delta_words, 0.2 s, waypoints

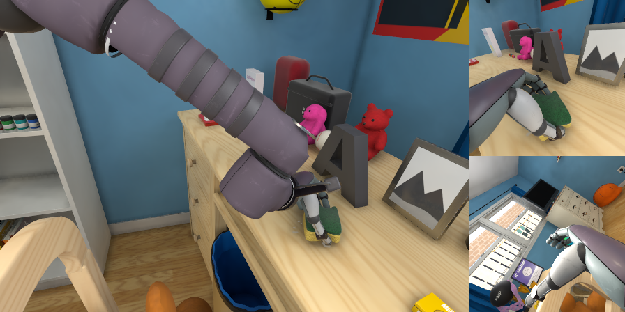R -230 152 -74, 89 -15 43, 43 -1 -90, 114, tips 15 -24 137, 21 109 141, 4 109 141, -13 110 136, -28 111 118. L 190 365 396, 56 83 2, -21 16 -96, 71, tips 18 4 140, 21 -81 141, 4 -82 141, -12 -88 136, -28 -77 121. Camera 1146, 1 49 87, 100 -2 0

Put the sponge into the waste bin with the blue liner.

R right 0 tipaway 0 L left 16 down 3 near 4 tipaway 0 close 15t497497500i500503499m500502499r500500500l500499500
